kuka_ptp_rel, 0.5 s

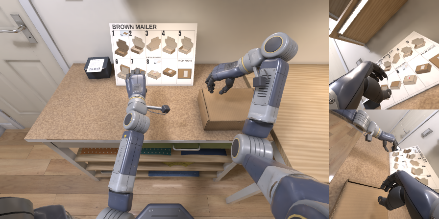R joints 13 52 1 82 39 -115 -62, 547 -210 945, 12 -4 -99, 36 93 0, 20, tips 15 29 125, 21 64 126, 4 64 125, -13 65 122, -27 67 109. L joints -57 18 44 95 -60 -21 45, 625 98 926, 82 8 -57, -57 -5 -82, 34, tips 15 -23 125, 21 -71 126, 4 -71 126, -13 -72 122, -27 -74 109. Torso joints 515. Base. Head 0 51. Camera 110 -2 1370, 63 0 -78, 0 -100 0

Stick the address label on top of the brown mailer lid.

R: PTP_REL {A1 0.09, A2 0.00, A3 0.04, A4 -0.10, A5 0.04, A6 0.01, A7 -0.12}
R: GRIP(20.2)
L: PTP_REL {A1 -0.07, A2 0.09, A3 0.00, A4 -0.08, A5 -0.20, A6 -0.04, A7 0.08}
L: GRIP(33.7)
SET_base({forward 3.3, left 148.9, turn_left -0.10})
